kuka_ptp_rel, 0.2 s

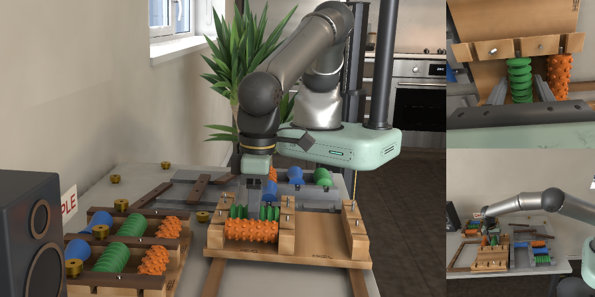R joints -32 62 -32 59 30 66 63, 687 205 57, -1 -1 -100, 87 50 -1, 50. Torso joints 478. Base. Camera 1411 676 409, -77 -58 -26, -61 80 2

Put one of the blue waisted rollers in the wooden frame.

PTP_REL {A1 -0.15, A2 -2.69, A3 -0.06, A4 0.50, A5 -1.28, A6 1.95, A7 -1.61}
